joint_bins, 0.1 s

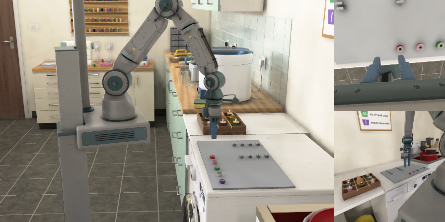R joints 20 31 -16 122 17 29 -34, 411 -232 103, 0 0 -100, -25 -97 0, 35. Torso joints 605. Base. Camera -199 -1643 624, 27 93 -27, 96 -28 0

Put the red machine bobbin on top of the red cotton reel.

134 135 131 127 131 122 123 82 128 128 128 128
